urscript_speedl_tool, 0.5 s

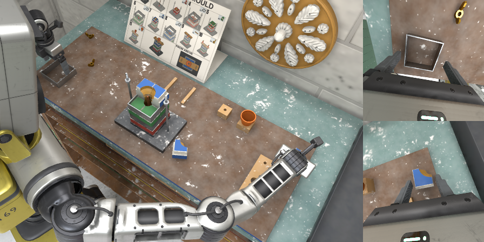R 381 976 482, 37 81 45, 76 1 -65, 59. L -483 965 883, 0 100 0, 80 0 -61, 110. Base. Camera 1893, 0 84 54, 100 0 0

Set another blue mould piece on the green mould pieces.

speedl(in_tool([0.002, -0.002, -0.005, 0.00, 0.00, 0.00]), a=5) # right
rq_move(181) # right
speedl(in_tool([0.000, 0.000, 0.000, 0.00, 0.00, 0.00]), a=5) # left
rq_move(0) # left
set_base([0.000, 0.000, 0.000])
